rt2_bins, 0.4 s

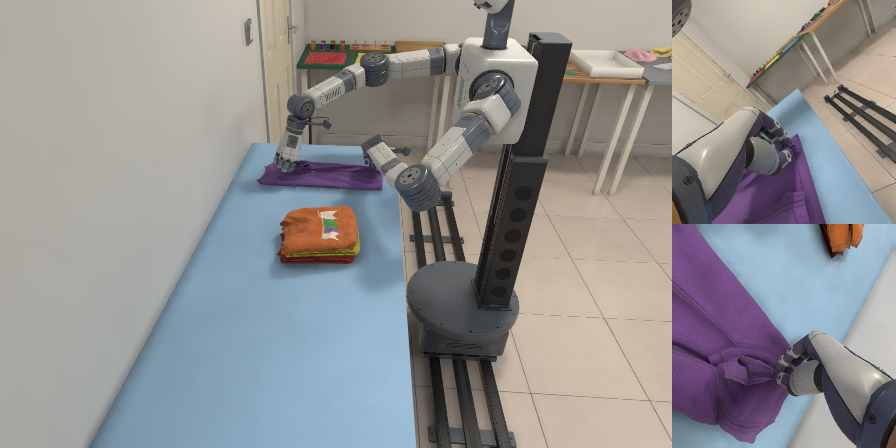R 696 25 51, 32 -41 -85, 3 90 -43, 0, tips 15 43 123, 21 57 126, 4 53 124, -13 50 122, -27 52 109. L 376 -36 29, -1 -33 -94, 3 94 -33, 1, tips 15 -42 121, 20 -57 124, 4 -59 124, -12 -55 122, -28 -57 109. Base. Camera 428 1546 816, 5 -83 -55, -100 -7 1

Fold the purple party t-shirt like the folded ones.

0 128 130 123 126 126 128 255 128 128 128 128 128 128 128 128 128 128 128 128 128 128 128 128 129 126 128 128 128 255 128 128 128 128 128 128 128 128 128 128 128 128 128 128 128 128 128 128
